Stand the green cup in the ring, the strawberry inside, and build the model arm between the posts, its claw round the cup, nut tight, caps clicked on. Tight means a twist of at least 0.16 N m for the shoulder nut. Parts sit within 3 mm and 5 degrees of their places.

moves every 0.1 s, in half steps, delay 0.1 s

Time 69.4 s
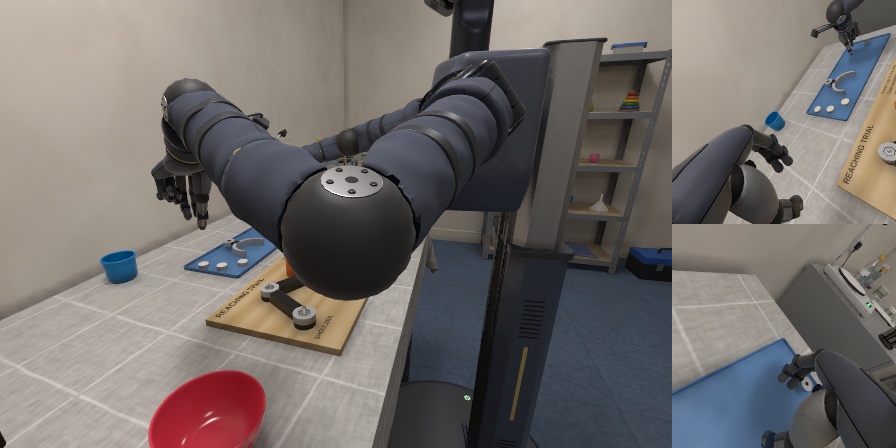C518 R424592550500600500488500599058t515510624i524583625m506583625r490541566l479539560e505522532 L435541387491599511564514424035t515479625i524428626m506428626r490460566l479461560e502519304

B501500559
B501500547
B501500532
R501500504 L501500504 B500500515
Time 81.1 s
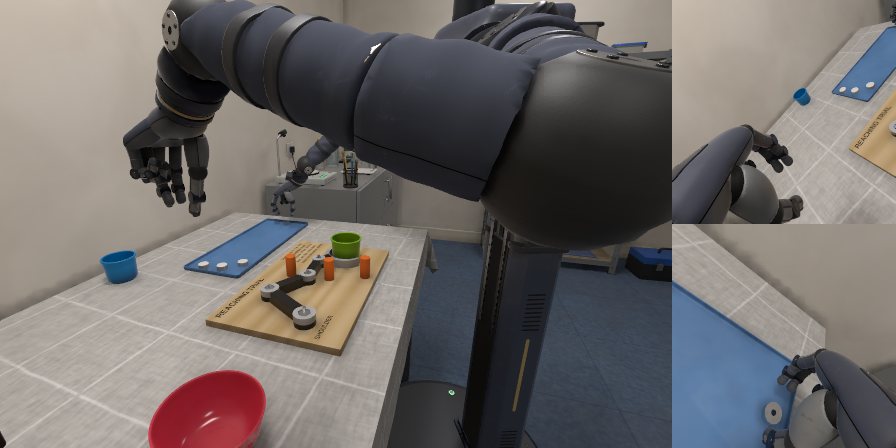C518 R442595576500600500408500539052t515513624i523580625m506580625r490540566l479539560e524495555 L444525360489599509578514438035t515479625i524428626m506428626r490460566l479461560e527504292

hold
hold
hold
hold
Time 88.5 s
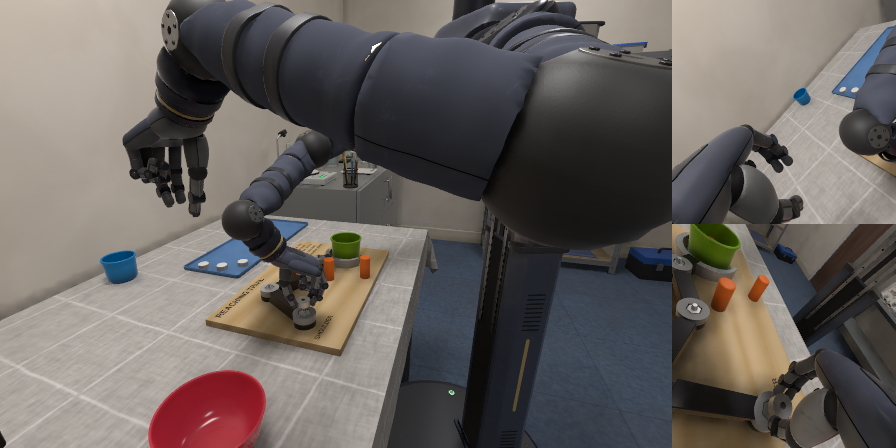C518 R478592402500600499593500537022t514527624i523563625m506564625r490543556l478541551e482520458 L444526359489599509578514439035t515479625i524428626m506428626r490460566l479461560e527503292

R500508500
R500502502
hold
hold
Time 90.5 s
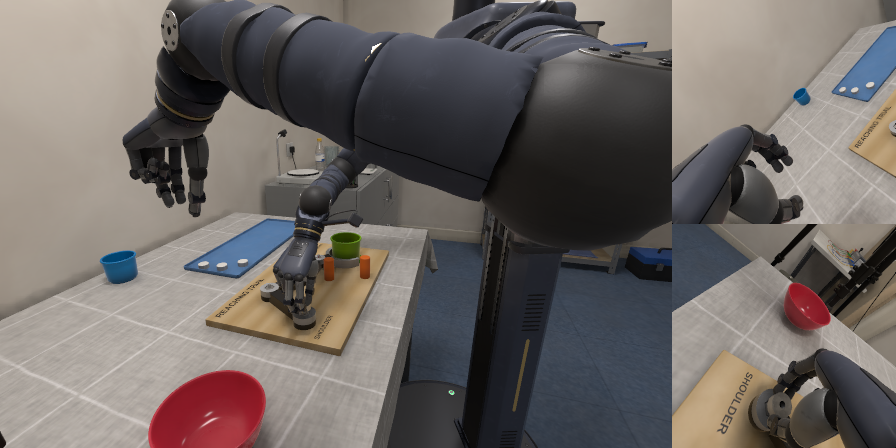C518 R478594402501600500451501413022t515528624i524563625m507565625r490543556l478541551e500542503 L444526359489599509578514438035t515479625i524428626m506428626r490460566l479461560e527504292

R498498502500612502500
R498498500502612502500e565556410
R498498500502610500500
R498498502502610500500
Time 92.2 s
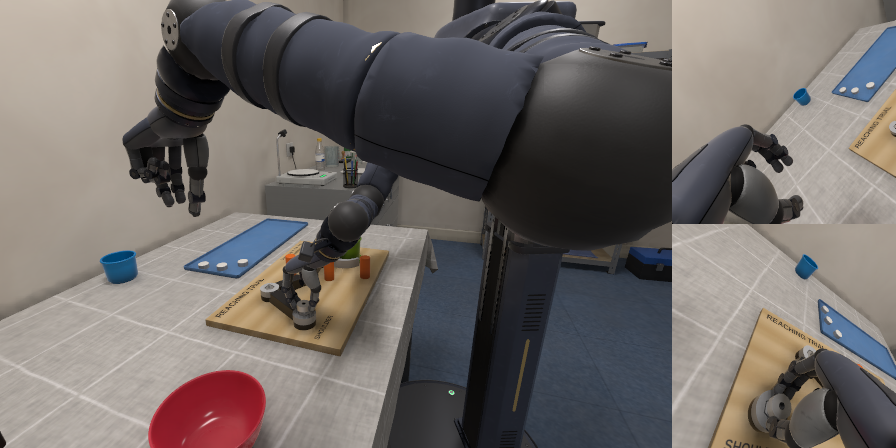C518 R477594402500600500413500549026t515525625i524564625m507566626r490543556l478541551e516556468 L444525359489599509578514439035t515479625i524428626m506428626r490460566l479461560e527503292

R502500502500392500500m500503500e452472608
R502500502500384500500t500499500i500503500m500503500r500499502l500499502
R500500502498384500500r500500504l500498505e442442604
R500500502498384498500t500502500r500499505l500499504
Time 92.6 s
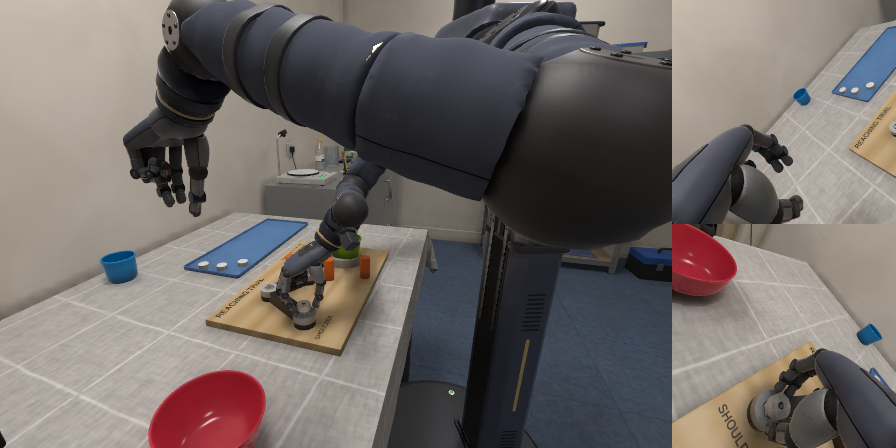C518 R478594402500600501403500476033t515521625i524568625m507570626r490543557l478541552e506551488 L444525359489599509578514439035t515479625i524428626m506428626r490460566l479461560e527504292

R500498502498384498500i500501501r500499503e433414569
R500498500498394500500r500497504l500500502
R500498502498404500500i500501500
R500500502498412498500r500499503
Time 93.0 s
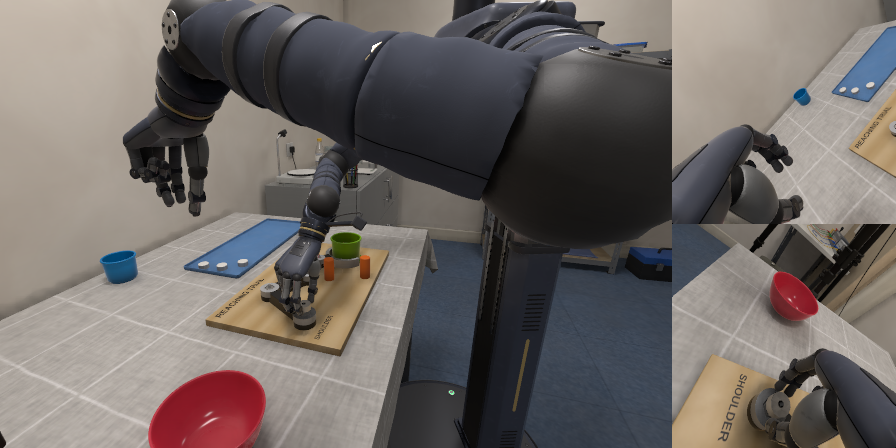C518 R478594402500600501453501412033t515523625i524570626m507571626r490541562l478540556e493534503 L444525359489599509578514439035t515479625i524428626m506428626r490460566l479461560e527503292

R496498501498424498500r500500502l501500502
R496498499498432498500
R496498499498434500500r500500501
R496500499500430500500l500500501
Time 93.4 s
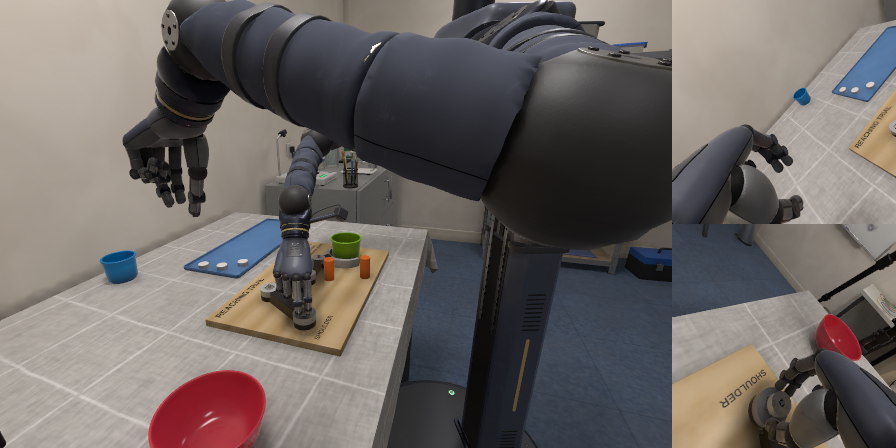C518 R478594402500600501510501401033t515523625i524571625m507571626r490540565l479540558e481517499 L444526359489599509578514439035t515479625i524428626m506428626r490460566l479461560e527503292

R498500498500424500500e499520457
R500498498498418498500l500499501
R500500498500406498500
R498500498500394500500
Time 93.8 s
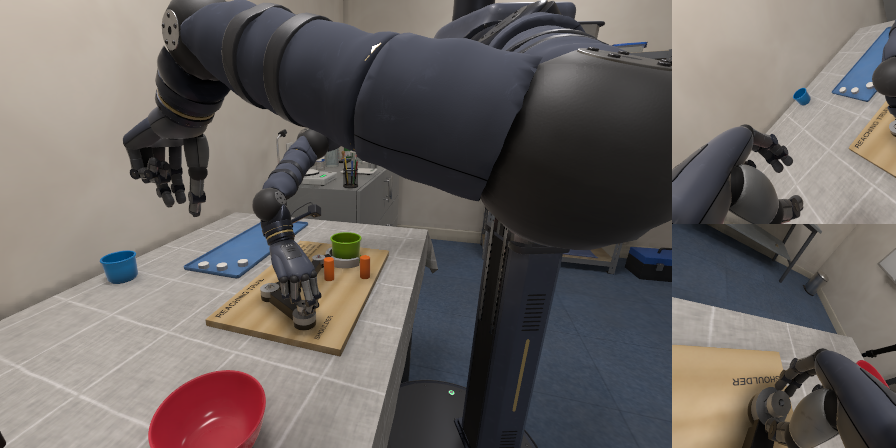C518 R477594402500600500561500421033t515523625i524571625m507571626r490540566l478539559e480519490 L444526359489599509578514438035t515479625i524428626m506428626r490460566l479461560e527504292

R500500498500404500500
R500498498500426500500e498488424
R500500500502456500500
hold
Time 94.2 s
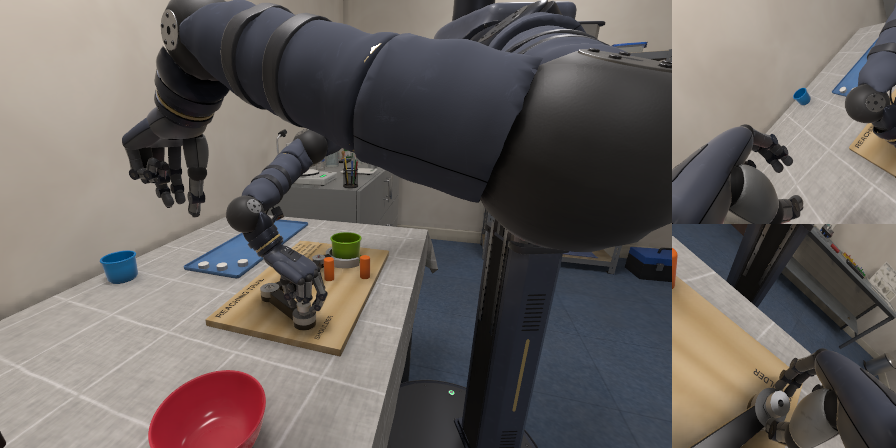C518 R477593402501600499597499477033t515523625i524571625m507571626r490540566l478539560e479519472 L444526359489599509578514439035t515479625i524428626m506428626r490460566l479461560e527504292

hold
R498500502500500502500
hold
Rt500504500i500497500m500496500
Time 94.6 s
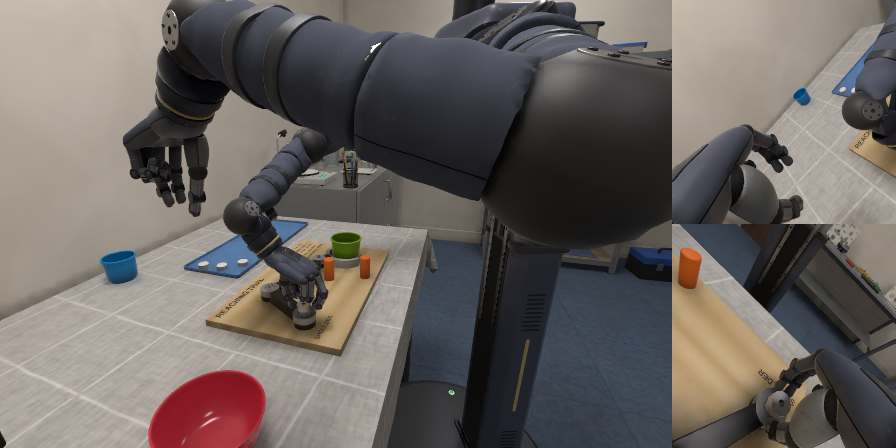C518 R477594402500600500599500484033t515523625i524571625m507571626r490540566l478539560e479518469 L444525359489599509578514438035t515479625i524428626m506428626r490460566l479461560e527504292

Rt500506500i500495500m500494500
Rt500506500i500495500m500494500
Rt500505500i500499500m500499500
Rt500503499i499498500m500497499
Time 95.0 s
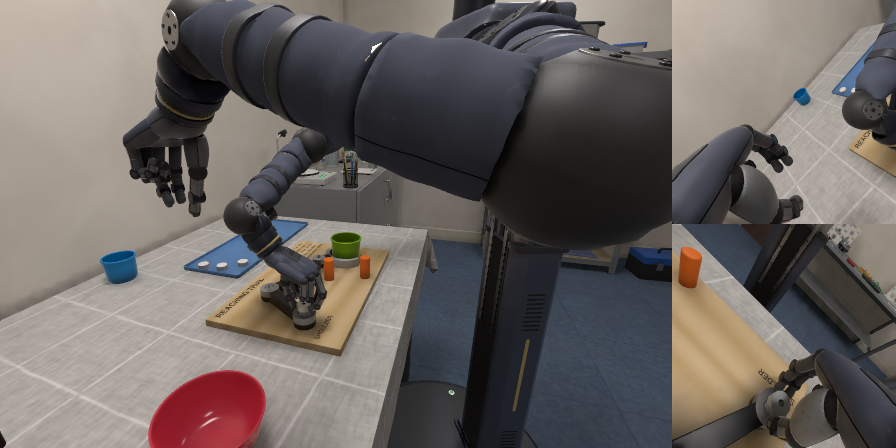C518 R477594402500600500599500484025t515527625i524568626m507567626r490540566l478539560e479518469 L444525359489599509578514438035t515479625i524428626m506428626r490460566l479461560e527504292

Rt501511496i499494498m499493497r500501498l501501498
Rt501517494i499490497m499489496r500500497
Rt502519494i499489497m499489496r500500497l501500497
R500500500r500500497l500500497
R500500500500504500500r500500497
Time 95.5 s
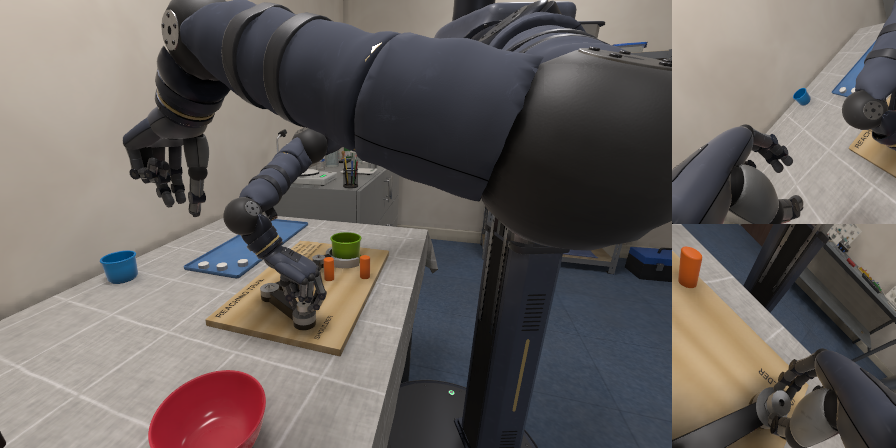C518 R477594402500600500599500484022t515529624i524566625m506566626r490540563l479539557e479518469 L444526359489599509578514439035t515479625i524428626m506428626r490460566l479461560e527504292

R500500500500510500500m500490496r500500497l500500498
R500500500500534500500r500500497l501501498
R500500502500564500500e498506565
R500500502500590500500t501519494r500501498l500501498
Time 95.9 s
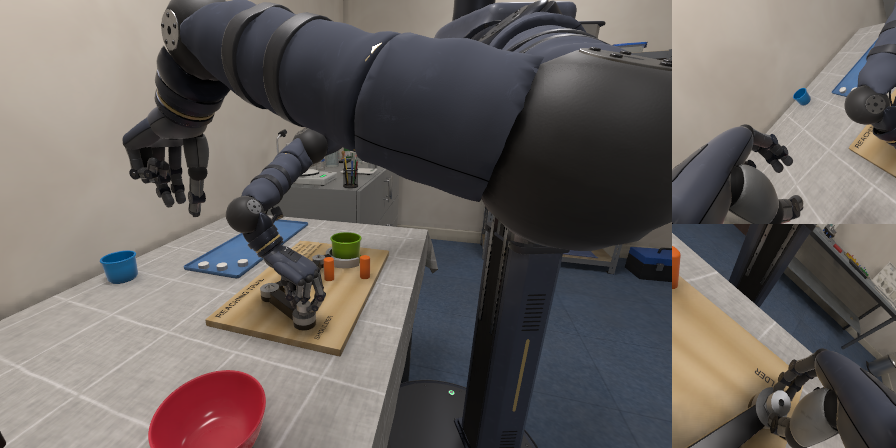C518 R477594402500600501594501467022t515529624i524566625m506565625r490540559l479540554e479519473 L444526359489599509578514438035t515479625i524428626m506428626r490460566l479461560e527504292

R500500502500606500500
R502500502498600500500e507494588
R500500500498586500500r499501499l500501498
R500500500500576500500e506490548
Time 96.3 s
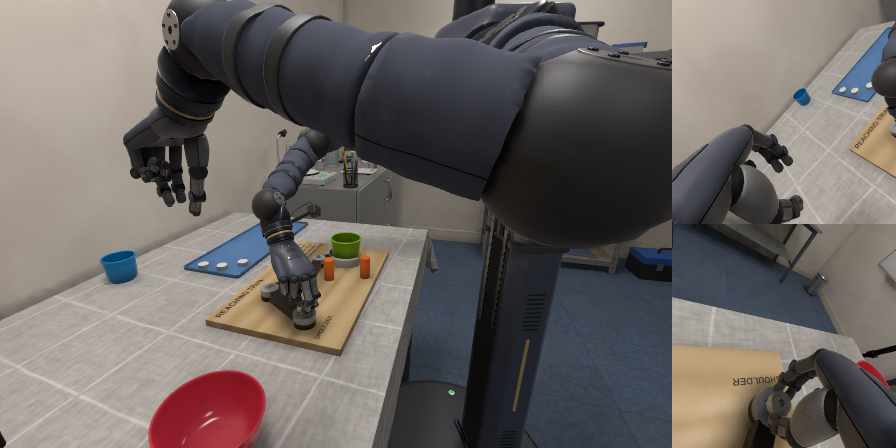C518 R477594402500600501549501413021t515529624i524566625m506566625r491541558l479541552e480519492 L444525360489599509578514438035t515479625i524428626m506428626r490460566l479461560e527504292

R502500500500574500500e525524546
R502500500500574500500t502519494r500501499e542554542
R500500500500576500500
R500500498500584502500
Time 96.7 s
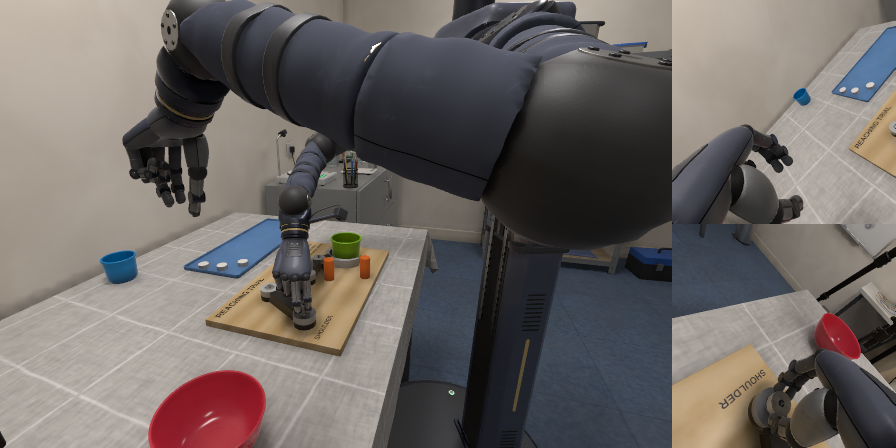C518 R478594402501600501496501400021t514529624i524566625m506566625r490542556l478542551e485524501 L444525359489599509578514438035t515479625i524428626m506428626r490460566l479461560e527503292

R500500498500594502500
R498500498500602502500
R498500498500610500500
R498500498502616500500e568578425
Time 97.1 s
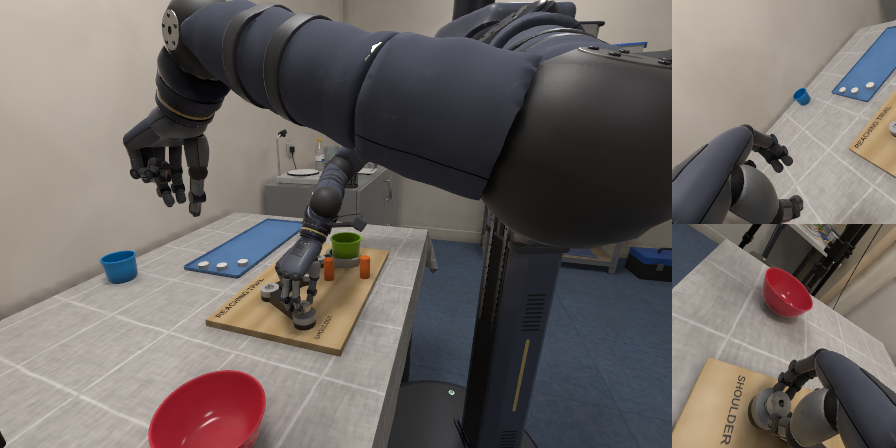C518 R478594402501600500432500427022t514529624i524566625m506565625r490542556l478542551e498541502 L444525360489599509578514438035t515479625i524428626m506428626r490460566l479461560e527503292

R498500498502618500500e552558405
R497500497502618500500
R497500497502618500500e549536382
R500500500504608501500e530516390
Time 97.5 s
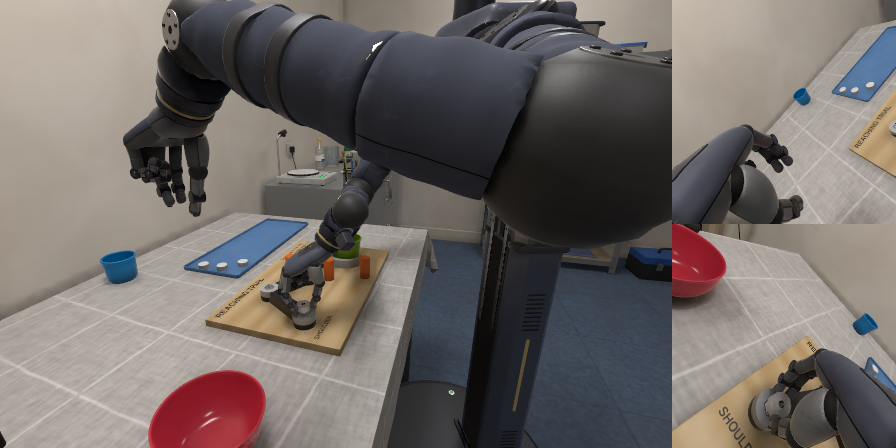C518 R478594402501600499400501505022t514528624i524565625m506565625r490542556l478542551e511554484 L444525359489599509578514438035t515479625i524428626m506428626r490460566l479461560e527503292

R500500500504588501500t505521494i498493498m500492497r500501499e501494414
R498500500502560498500e490488443
R498500500502528498500
hold
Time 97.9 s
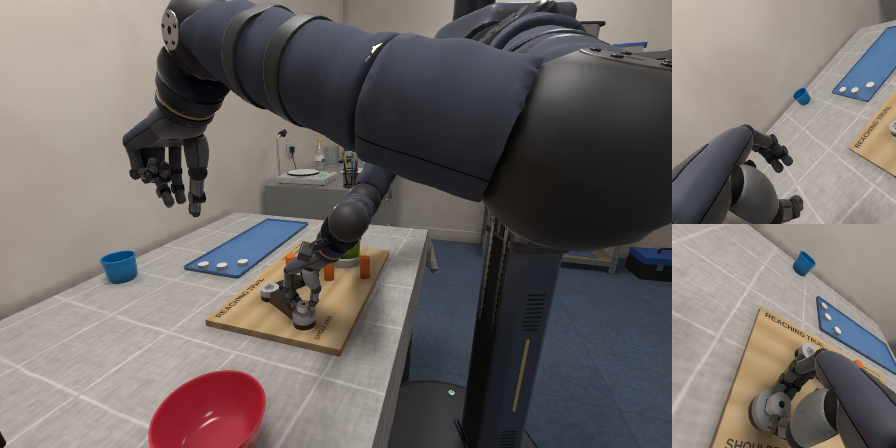C518 R478594402500600499418501558022t514528624i523565625m506565625r490543556l478542551e514556467 L444526359489599509578514439035t515479625i524428626m506428626r490460566l479461560e527504292

hold
hold
R498498500502496498500t502512497i499496499m500496499e489494502
R498498500502488500500t500501500i500499500m500499500e477488511
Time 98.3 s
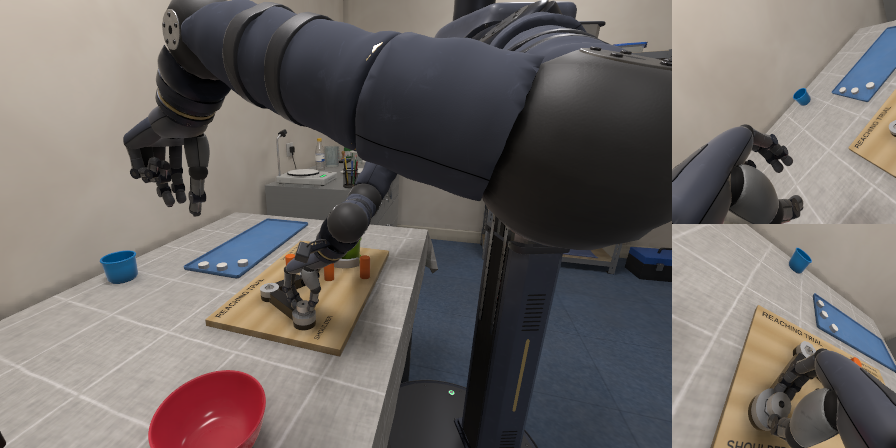C518 R478594402500600499419500559022t515528624i523565625m506565625r490543556l478542551e514555466 L444525359489599509578514438035t515479625i524428626m506428626r490460566l479461560e527504292

R498498500500462500500t500499500i500501500m500501500
R500500500500432498500t500498500i500503500m500503500
R502500500502406498500t500498500i500504500m500504500
R502500502502390500500t500498500e447462603
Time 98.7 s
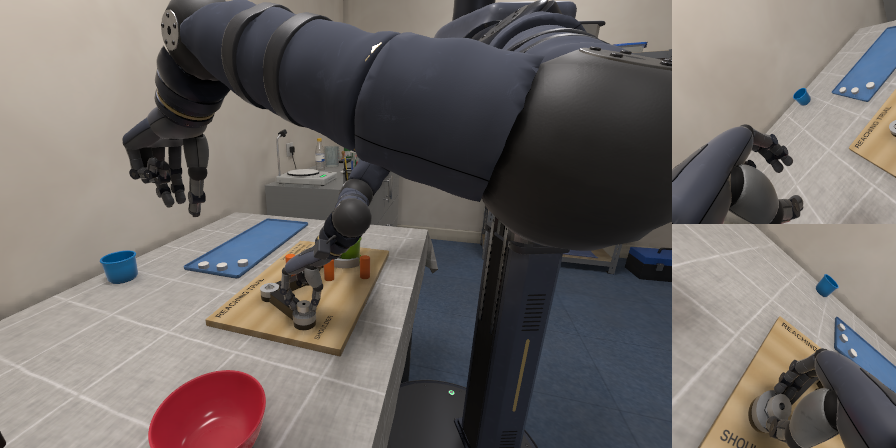C518 R477594401500600499404500527028t515525625i523567625m506567625r490543556l478542551e509553473 L444526359489599509578514438035t515479625i524428626m506428626r490460566l479461560e527503292

R501502504500384500500t499498500
R501502504500382498500t500499499e443434600
R502500502500382498500
R502500500500384498500m500501500r500499504l500499503e438408560
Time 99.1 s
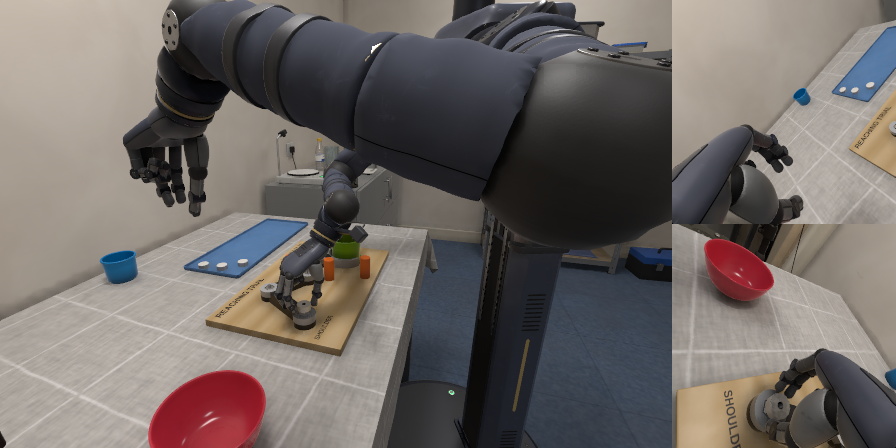C518 R477594402500600500416500445032t515523624i523569625m506570626r490543556l478542551e498543494 L444525360489599509578514438035t515479625i524428626m506428626r490460566l479461560e527504292

R502500500500394498500i500501500
R500500502500406498500r500498507l501498506
R500500502498416498500r500499504l500499504
R498498502498430500500r500500504l500500503
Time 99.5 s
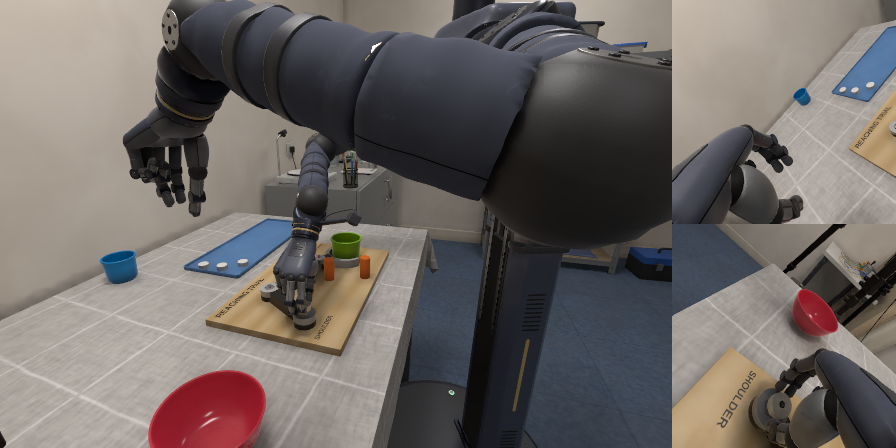C518 R478594402500600501477501403033t515523624i523570625m506570626r490541561l479540555e485524502 L444525359489599509578514439035t515479625i524428626m506428626r490460566l479461560e527504292

R495500503500442500500r500500502l500500502
R498500502500446500500r500500502
R496500499500446500500r500500502
R498500500500436500500i501500500r500500502l500500501e512542484
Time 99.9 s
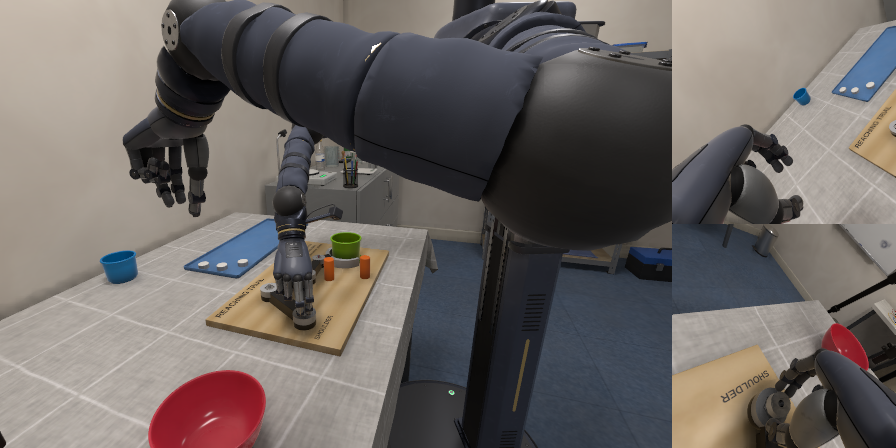C518 R477594402499600501521501402033t515523624i523570625m506570626r490541564l478540558e477509495 L444526359489599509578514438035t515479625i524428626m506428626r490460566l479461560e527504292

R500498500500426498500r500499501e525572479
R502500502500420498500
R500500500500406500500
R498500498500396502500l501499501
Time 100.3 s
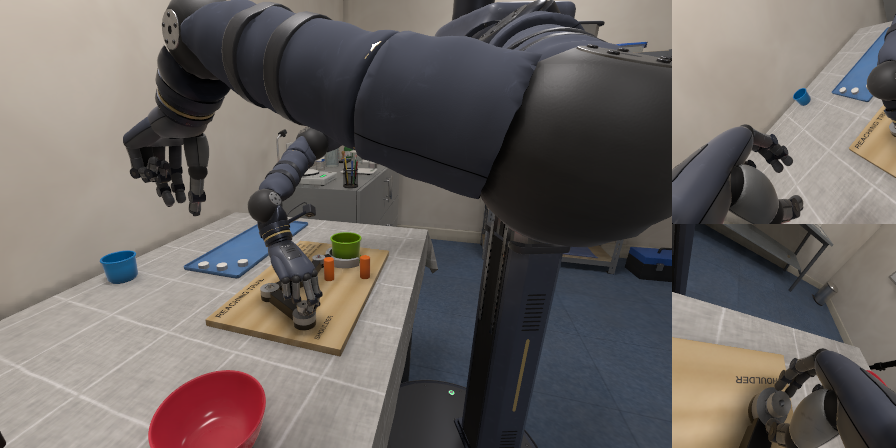C518 R477594402500600500569500428033t515523624i524570625m506570626r490540566l478540559e480519490 L444525360489599508578514438035t515479625i524428626m506428626r490460566l479461560e527503292

R499500496500406500500
R500500498502428500500
R500500502502460500500
hold
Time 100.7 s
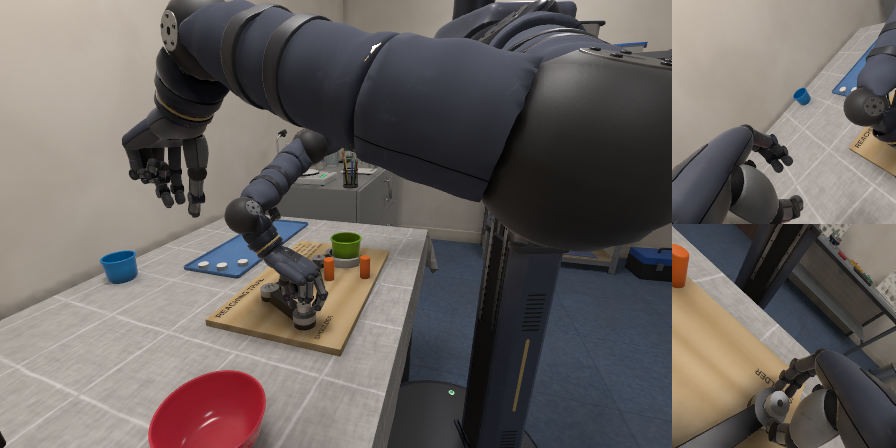C518 R477594401500600500598500482033t515523624i524570625m506570626r490540566l479539560e479519471 L444526359489599509578514439035t515479625i524428626m506428626r490460566l479461560e527503292

R500500502500498502500
hold
hold
Rt500503501i500496500m501495500
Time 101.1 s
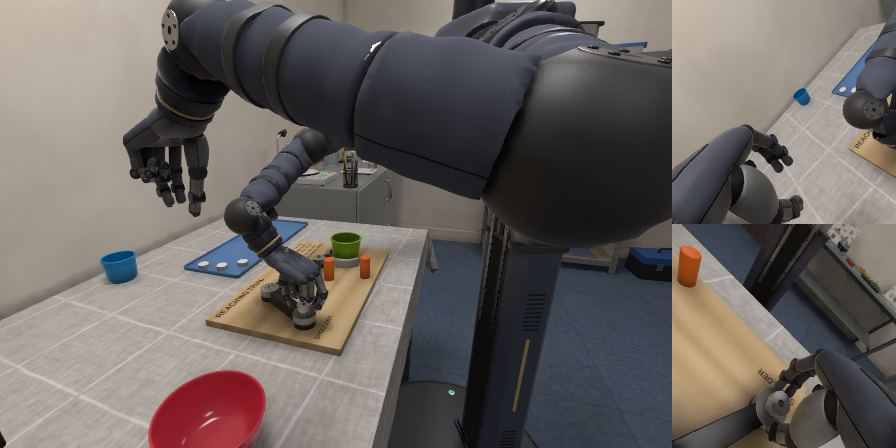C518 R477594402500600499599500484033t515523624i524570625m506570626r490540566l479539560e479519470 L444525359489599509578514438035t515479625i524428626m506428626r490460566l479461560e527503292

Rt500504501i500495500m501494500
R500502502t500504500i500495500m500494499
Rt500506500i499500500m500499500
Rt500506500
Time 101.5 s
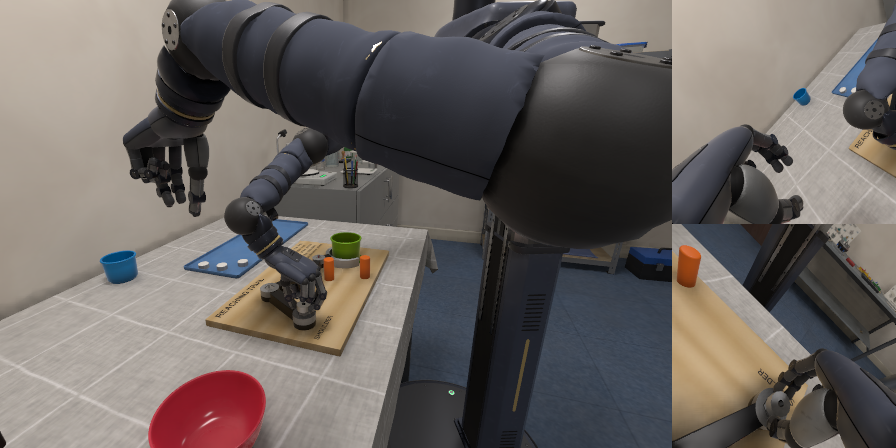C518 R477594402500600500599500484025t515526625i524567626m506566626r490540566l479539560e479519470 L444525359489599509578514438035t515479625i524428626m506428626r490460566l479461560e527503292

Rt501504499i499496499m500497499
Rt501510497i499491498m500492497r500501498l500501498
R500500500t502517494i499487497m499488495r500500497l501500497
Rt502518494r500500497l501500497
R498500500500502500500t502518494r500500497l501500497
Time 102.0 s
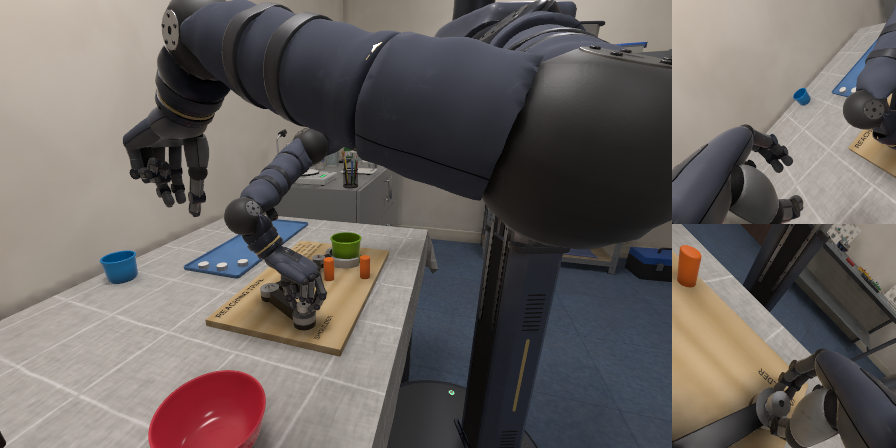C518 R477594402500600500599500484022t515528624i524566625m506565625r490540564l479539558e479519470 L444525359489599509578514439035t515479625i524428626m506428626r490460566l479461560e527503292

R500500500500510500500r500500497e496496507
R500500500500538500500r500500497l500500498e494498536
R500500502500568500500r500500497l500500498
R500500502500594500500
